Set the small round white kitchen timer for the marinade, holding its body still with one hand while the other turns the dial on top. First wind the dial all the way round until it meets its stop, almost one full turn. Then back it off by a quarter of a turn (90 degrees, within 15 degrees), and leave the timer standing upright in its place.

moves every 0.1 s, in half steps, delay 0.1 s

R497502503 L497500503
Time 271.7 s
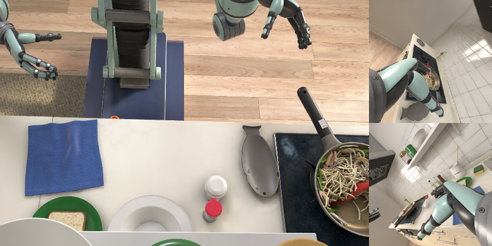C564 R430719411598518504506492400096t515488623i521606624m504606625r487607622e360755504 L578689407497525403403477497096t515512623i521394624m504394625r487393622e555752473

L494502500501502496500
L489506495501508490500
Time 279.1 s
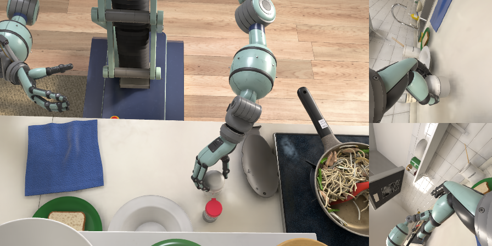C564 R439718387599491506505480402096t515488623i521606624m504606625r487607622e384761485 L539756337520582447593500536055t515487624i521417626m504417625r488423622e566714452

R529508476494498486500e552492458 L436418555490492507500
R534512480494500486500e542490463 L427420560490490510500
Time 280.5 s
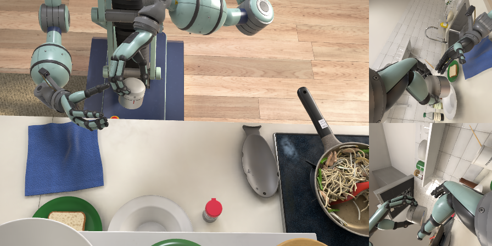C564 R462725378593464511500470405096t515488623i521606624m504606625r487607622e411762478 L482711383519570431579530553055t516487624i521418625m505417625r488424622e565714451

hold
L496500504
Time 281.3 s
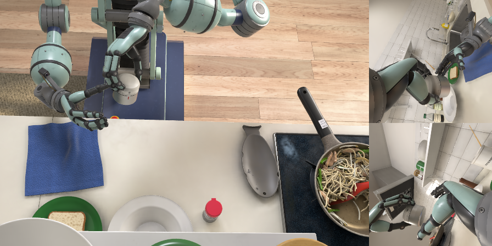C564 R462725378593464511500470405096t515488623i521606624m504606625r487607622e411762478 L480711384519570431578532553055t516487624i521417625m504417625r488424622e562715450

L496502504
hold
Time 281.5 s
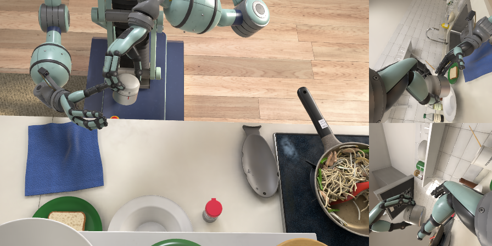C564 R462725379593464511500470405096t515488623i521606624m504606625r487607622e410762478 L480711384519570431578532553055t516487624i521417625m504417625r488424622e562715450

Lt501466491
R501500504t500501500i500499500m500499500r500499500
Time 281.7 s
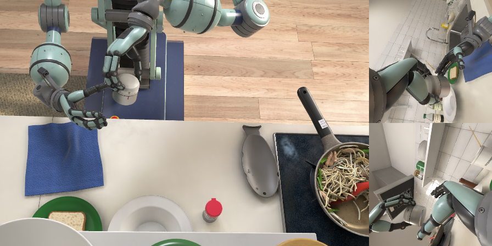C564 R461725379593464511500470405096t515488623i521606624m504606625r487607622e410762478 L480711384519570431578532553055t516487624i521417625m504417625r488424622e562715450

R516492507t500504501i500496501m500495500r500495500
R531482511497500500500i500495501
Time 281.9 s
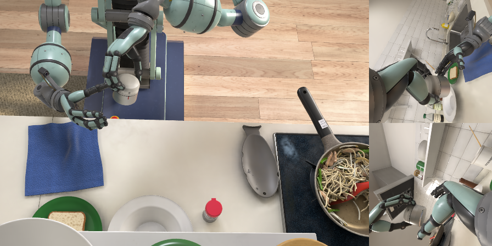C564 R462725379593464511500470405096t515488623i521605624m504606625r487606622e410762478 L480711384519570431578532553055t516487624i521417625m504417625r488424622e562715450

R540476514t500506501i500493501m500495500r500495500
R543476514499500499500t500506500i500494500m500495500r500495500e520486480
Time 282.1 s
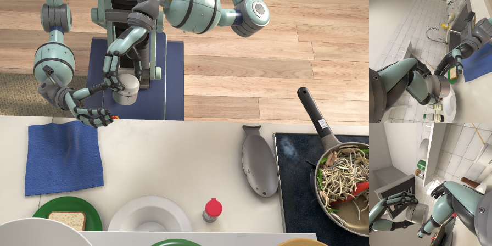C564 R466723380593464511500469405096t515491624i521601625m504602625r488602622e412762478 L480711384519570431578532553055t516487624i521418625m504417625r488424622e562715450

R537482511499500499500t500505500m500495500e508484477
R526488508t500508501i500497500m500497500r500497500e510484476
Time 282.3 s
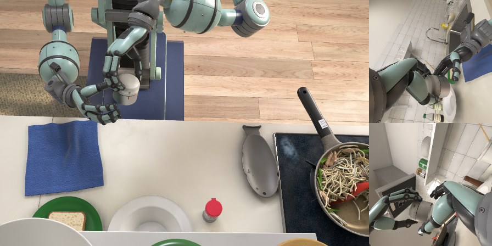C564 R471720381592464512500469405087t515496624i521596625m504599625r488599622e413762478 L480711384519570431578532553055t516487624i521418625m504417625r488424622e562715450

R513494507t500501500i500501500m500498500
Ri500501500
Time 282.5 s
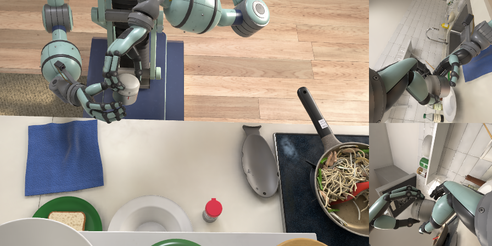C564 R474719381592464512500468405082t515499625i521595625m504597625r488597622e413761478 L480711384519570431578532553055t516487624i521418625m504417625r488424622e562715450

Ri500501500
hold
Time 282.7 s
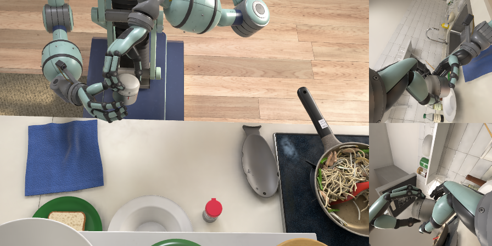C564 R474719381592464512500468405083t515498624i521596625m504596625r488597622e413762478 L480711384519570431578532553055t516487624i521418625m504417625r488424622e562715450

Rt500502500i500498500m500499500r500499500
R499500501t500506500i500495500m500495500r500495500
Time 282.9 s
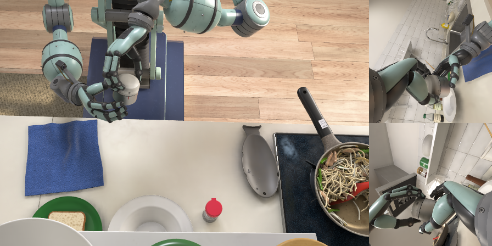C564 R474719381592464512500468405084t515498624i521596625m504596625r488597622e413762478 L480711384519570431578532553055t516487624i521418625m504417625r488424622e562715450

R501500501t500509500i500492500m500492500r500492500 Lt500466491
R504500501499498499500t500511500i500490500m500490500r500490500
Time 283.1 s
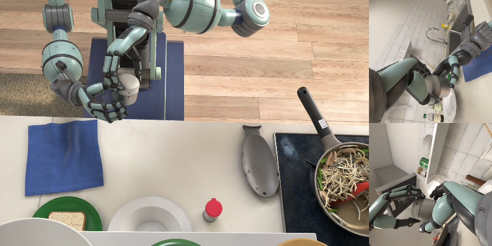C564 R475719381592464512500468405077t515502624i521593625m504593625r488594622e414761478 L480711384519570431578532553055t516487624i521418625m504417625r488424622e562715450

R504500501t500511500i500489500m500489500r500489500e507484476
Rt500511500i500489500m500489500r500489500e503486477
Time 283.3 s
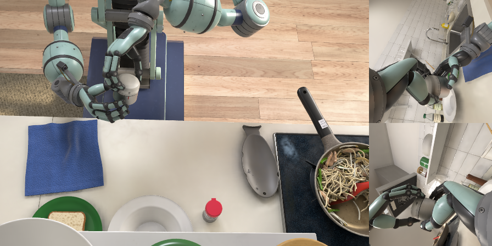C564 R475719381592463513500468405064t515508624i521586625m504587625r488588622e414761477 L480711384519570431578532553055t515487624i521418625m504417625r488424622e562715450

Rt500499500i500493500r500493500
Rt500511500i500495500m500500499r500497500
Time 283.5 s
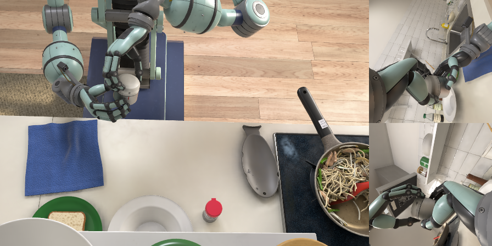C564 R476719381592463513500468405058t516510624i521583625m504583625r488582622e413761477 L480711384519570431578532553055t515487624i521418625m504417625r488424622e562715450

Rt501526496i500489499m500497499
Rt502538492i500483498m500494499
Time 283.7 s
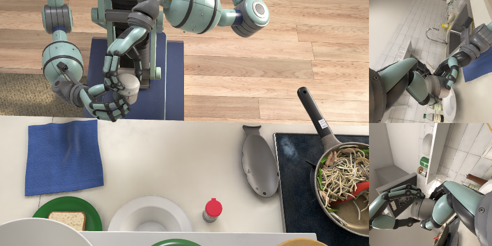C564 R476719381592463513500468405058t516510625i521582626m504582625r488579622e413761477 L480711384519570431578532553055t514487624i521418625m504417625r488424622e562715450

Rt502535492i499482497m500492498
R497500503t502535491i499478496m500488497r500498500 L497500506497512494500
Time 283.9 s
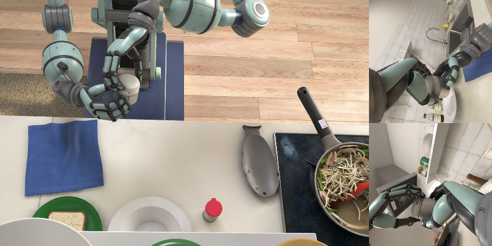C564 R476719381592463513500468405056t515513624i522583626m504583625r488579622e413761477 L480711384519570431578532553055t514487624i521418625m504417625r488424622e562715450

Ri499477496r500497500 L499500507494528489500
Rm500488498 L502502507493546485500
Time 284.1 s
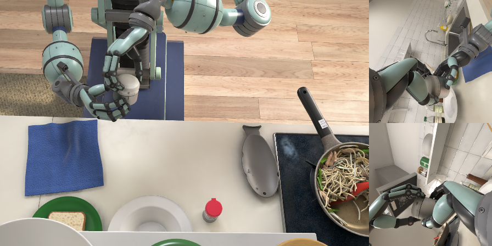C564 R475719381592463513500468405055t515513624i521583625m504583625r488578622e413761477 L480711384517568429583530548055t514487624i521418625m504417625r488424622e563715451

L504502507491560480500
L503500506488562480500
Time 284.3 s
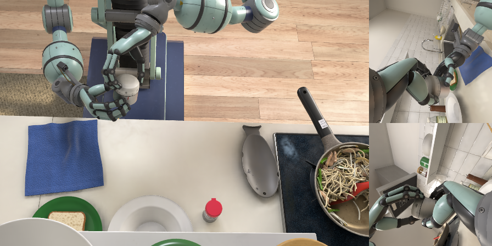C564 R476719381592463513500468405055t515513624i521583625m504583625r488577622e413761477 L480711384507565425592525530055t514487624i521418625m504417625r488424622e569713453

L501498504490558482500t503466492i500520497
L501498504491554483500
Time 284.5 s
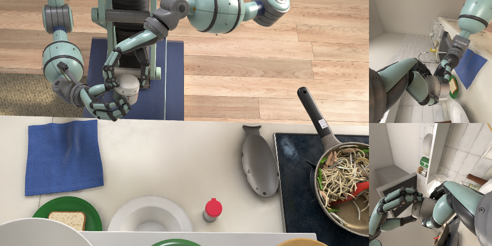C564 R476719381592463513500468405055t515513624i521583625m504583625r488577622e413761477 L480711384494562422598518507055t514487624i521418625m504417625r488424622e575709456

L501498504491550483500
L500500503491548483500
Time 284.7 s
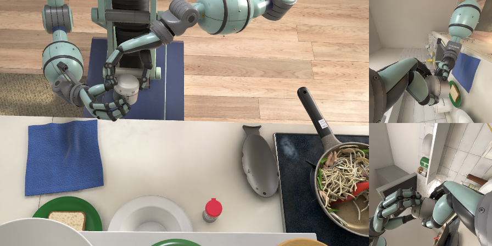C564 R475719381592463513500468405055t515513624i521583625m504583625r488577622e413761477 L481711384483561422598512487055t514487624i522418626m504417625r488424622e579704458

L501500501491550483500
Rt504535492 L500498500491554483500e469522481
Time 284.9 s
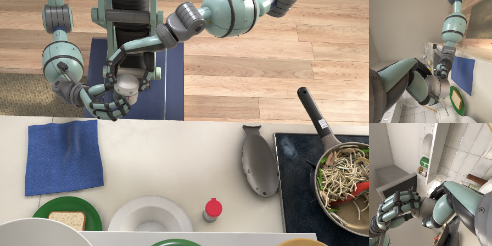C564 R476719381592463513500468405055t515513624i521583625m504583625r488577622e413761477 L481711384473560425595505469055t515487624i522418626m504417625r488424622e580701458

L500500500490558482500
L499502501490562479500
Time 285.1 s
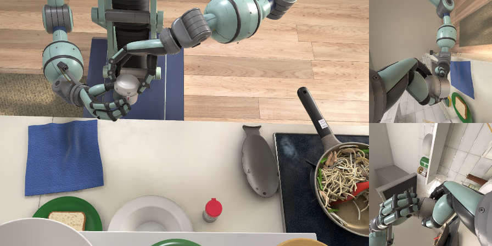C564 R476718381592463513500468405055t516513624i521583625m504583625r488577622e413761477 L481711384461559429587498450055t516487624i522418626m505417625r488424622e578702456

L499502501488566478500
L496500501491558480500
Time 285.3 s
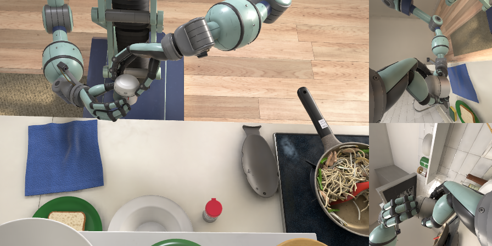C564 R476719381592463513500468405055t516513624i521583625m504583625r488577622e413761477 L481711383453560435577491436055t516487624i522418626m505417625r488424622e574702454

L494500503493544485500
L494500506496528490500
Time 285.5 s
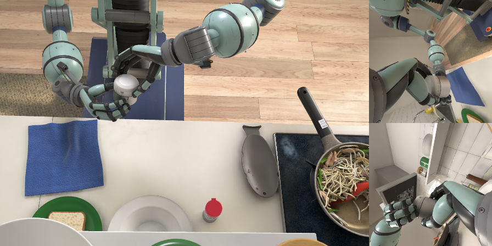C564 R475719381592463513500468405055t516513624i521583625m504583625r488577622e413761477 L481711383442562447556483419055t516487624i522418626m505417625r488424622e569701450

hold
hold
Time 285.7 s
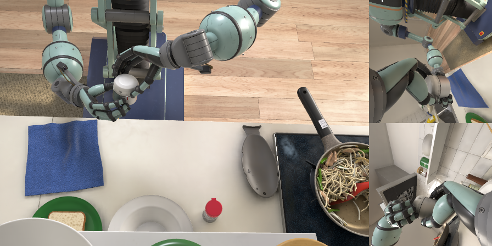C564 R475719381592463513500468405055t516513624i521583625m504583625r488577622e413761477 L481711383439562451549480415055t516487624i522418625m505418625r488424622e565700448

L496502507t502468493i499518498m500512498
L494504506501498499500t500485498i499508499m500505499
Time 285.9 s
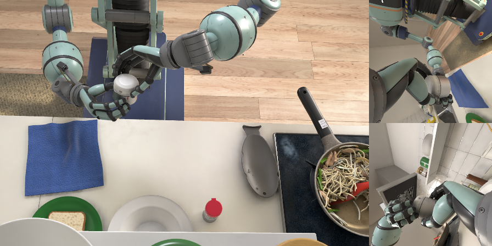C564 R475719381592463513500468405055t516513624i521583625m504583625r488577622e413761477 L481711383439562451549480415055t516487624i522418625m505418625r488424622e565700448

L494504506501496499500t500501500i500499500m500500501
Rt501535492m501488498 L496504507501494501500m500499500r500499500
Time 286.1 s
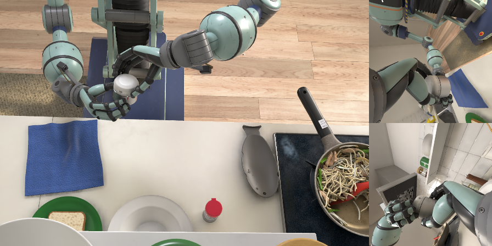C564 R475719381592463513500468405055t516513624i521583625m504583625r488577622e413761477 L481711383440562450549480415055t516488624i522418626m505417626r488424622e565700448

L494502509501486504500i500499500
L494502509504474507500t499500500i500499500m500499499r500498500
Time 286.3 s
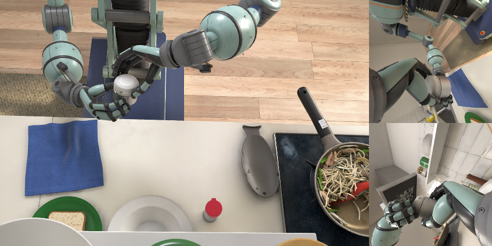C564 R475719381592463513500468405055t516513624i521583625m504583625r488577622e413761477 L481711383441562449553481417059t517490624i522417625m505417626r488423622e566700448

L496502510507460513500t499500500i500498500m500498500r500497500
L495502511507450518500t499504500i500495500m500494500r500493500
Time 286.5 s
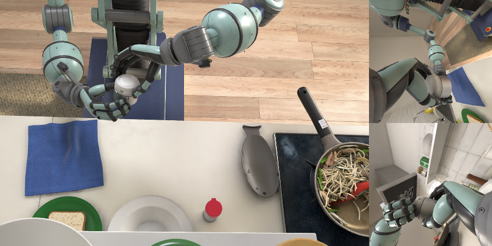C564 R476719381592463513500468405056t514513624i521583625m504583625r488577622e413761477 L480711384445561443563485424061t516491624i522416625m505416625r488422622e568701450

L495502511509444520500t500508500i500492500m500492500r500488500e537516528
L493502510509440520500t500511500i499490500m500490500r500486500e536504526
